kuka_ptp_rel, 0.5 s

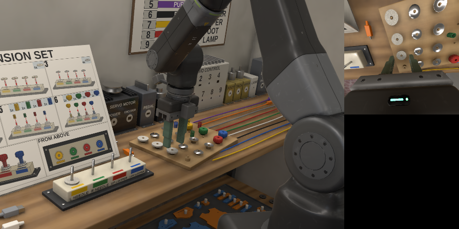R joints -23 45 95 0 40 -9, 509 124 52, 0 0 -100, 53 -85 0, 41. Torso joints 462. Base. Camera -448 431 492, 90 -28 -34, -25 -96 11

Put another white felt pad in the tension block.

PTP_REL {A1 -0.12, A2 1.16, A3 -0.05, A4 0.00, A5 -1.11, A6 0.12}
